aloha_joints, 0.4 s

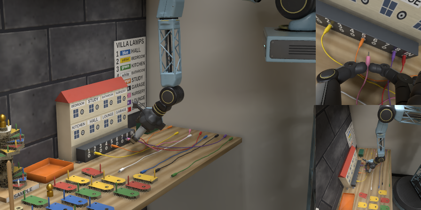R joints 24 77 1 107 -8 -44 74, 702 -240 59, 63 -16 -76, -7 -99 14, 2, tips 0 -15 159, 30 127 155, 0 10 161, -30 123 159. Torso joints 826. Base. Camera 233 1792 709, 17 -96 -23, -98 -17 0
[0.424, 1.352, 0.025, 1.861, -0.137, -0.773, 1.300, 0.02, 0.000, -0.015, 0.159, 0.030, 0.127, 0.155, 0.000, 0.010, 0.161, -0.030, 0.123, 0.159, 0.826, 0.000, 0.000, 0.000]

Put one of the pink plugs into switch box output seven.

[0.354, 1.411, 0.000, 1.739, 0.220, -0.721, 1.320, 0.00, 0.000, 0.003, 0.147, 0.030, 0.127, 0.155, 0.000, -0.018, 0.141, -0.030, 0.123, 0.159, 0.824, 0.000, 0.000, 0.000]
